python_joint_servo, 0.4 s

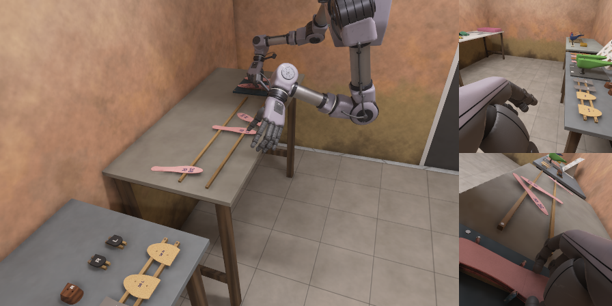R joints 4 41 74 80 -79 -83, 387 -460 830, -5 4 -100, 39 92 2, 18, tips 15 23 108, 23 68 110, 5 44 66, -12 42 58, -27 39 53. L joints -18 -3 133 -51 -88 105, 329 399 1053, 58 21 -79, 27 -96 -5, 96, tips 15 12 123, 26 -105 124, 5 -106 125, -16 -106 122, -40 -102 103. Torso joints 639. Base. Camera 224 1269 1628, 17 -79 -58, -99 -15 -9
right.servo_j([0.077, 0.713, 1.290, 1.394, -1.387, -1.447])
right.gripper.move(0.018)
right.move_thumb(0.015, 0.023, 0.108)
right.move_index(0.023, 0.068, 0.110)
right.move_middle(0.005, 0.044, 0.066)
right.move_ring(-0.012, 0.042, 0.058)
right.move_little(-0.027, 0.039, 0.053)
left.servo_j([-0.313, -0.060, 2.329, -0.884, -1.529, 1.837])
left.gripper.move(0.096)
left.move_thumb(0.015, 0.012, 0.123)
left.move_index(0.026, -0.105, 0.124)
left.move_middle(0.005, -0.106, 0.125)
left.move_ring(-0.016, -0.106, 0.122)
left.move_little(-0.040, -0.102, 0.103)
torso.move(0.639)
base.move(0.000, 0.000, 0.000)

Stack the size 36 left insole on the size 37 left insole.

right.servo_j([0.073, 0.715, 1.292, 1.396, -1.386, -1.448])
right.gripper.move(0.030)
right.move_thumb(0.015, 0.015, 0.109)
right.move_index(0.024, 0.078, 0.109)
right.move_middle(0.005, 0.044, 0.074)
right.move_ring(-0.012, 0.040, 0.066)
right.move_little(-0.027, 0.038, 0.058)
left.servo_j([-0.312, -0.061, 2.328, -0.885, -1.529, 1.836])
